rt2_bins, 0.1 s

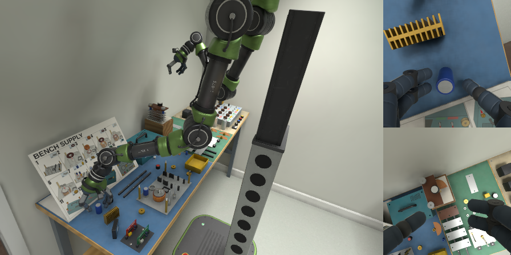R 532 -268 1244, 37 -4 -93, -27 -96 -6, 52, tips 0 -36 132, 12 34 133, -12 34 133. L 438 458 839, 0 0 -100, 50 87 0, 42, tips 0 30 145, 12 -29 146, -12 -29 147. Base. Camera -131 866 1556, 36 -81 -46, -89 -45 9

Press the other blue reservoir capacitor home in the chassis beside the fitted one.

0 128 128 128 128 128 128 148 128 128 128 128 128 128 128 128 128 128 128 128 128 128 128 185 128 126 128 128 130 128 128 130 128 128 128 128
